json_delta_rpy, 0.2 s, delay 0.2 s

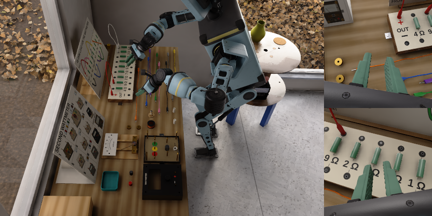R 623 10 97, 63 22 -74, 45 -88 12, 19. L 532 347 168, 63 -13 -76, -35 -93 -13, 24. Base. Camera 458 1596 1420, -3 -67 -74, -100 0 4

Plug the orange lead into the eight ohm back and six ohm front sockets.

{"right": {"position": {"x": -12.9, "y": -10.8, "z": -2.4}, "rotation": {"roll": -9.0, "pitch": 6.9, "yaw": 5.3}}, "left": {"position": {"x": 2.6, "y": 3.8, "z": -15.2}, "rotation": {"roll": 8.0, "pitch": 7.9, "yaw": -6.5}}}
